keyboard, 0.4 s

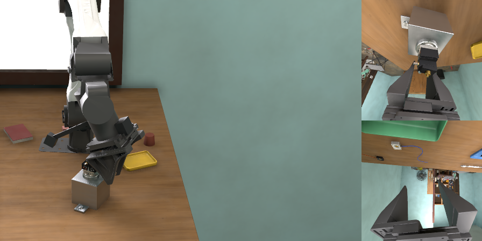R -807 618 1033, 20 61 -76, 90 20 40, 75. L -95 682 1045, 45 89 -11, 35 -6 93, 32. Camera 758, 3 46 89, 100 -7 0

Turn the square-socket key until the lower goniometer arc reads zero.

L> d1 r4 i28 e1 l12
